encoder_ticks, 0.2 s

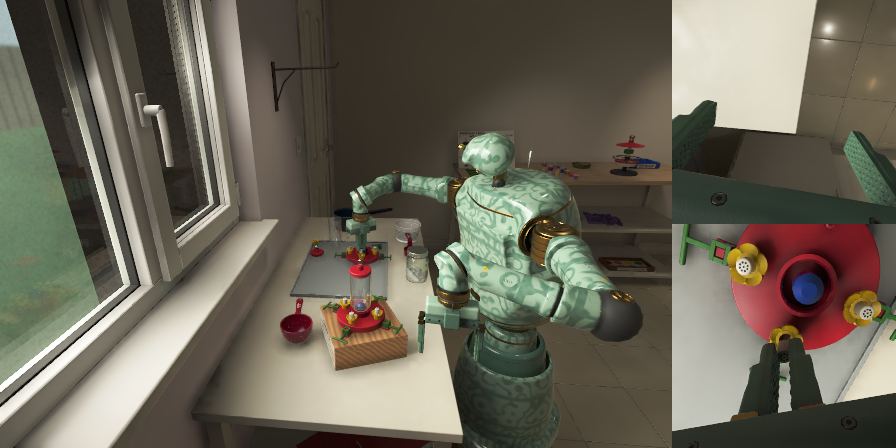R joints 99 64 -85 113 124 -113 -16, 482 -312 880, 1 -2 -100, -98 -22 0, 10. L joints 100 73 -76 117 132 -127 151, 461 380 934, 6 11 -99, -90 44 0, 110. Torso joints 214. Base. Camera 826 1015 1525, -17 -91 -37, -98 20 -4
3177,2771,1085,3335,3463,766,1863,10,3185,2882,1185,3380,3546,602,3770,110,214,0,0,2048

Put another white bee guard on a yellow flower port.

3176,2771,1084,3335,3463,766,1862,6,3185,2882,1185,3380,3546,601,3770,110,214,0,0,2048
